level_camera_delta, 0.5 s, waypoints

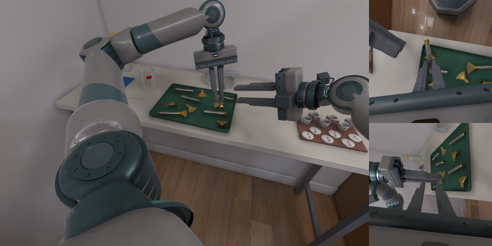R 174 303 490, -68 37 63, 27 93 -26, 30. L 121 354 547, 18 97 -16, -98 18 -2, 10. Camera 468, 0 65 76, 100 0 0

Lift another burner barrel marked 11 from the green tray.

R500500500 L524477497504546484490
